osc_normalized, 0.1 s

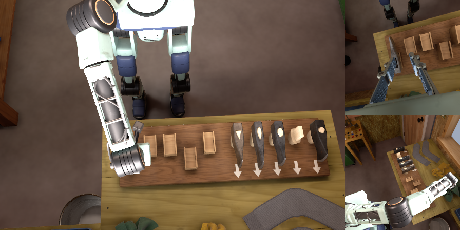R 562 -56 191, -33 -1 -94, -2 100 0, 42. Base. Camera 844 41 1262, -35 2 -94, 6 100 0

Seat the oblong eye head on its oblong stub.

[0.008, -0.066, -0.036, 0.000, 0.000, 0.000, 0.39, 0.000, 0.000, 0.000]
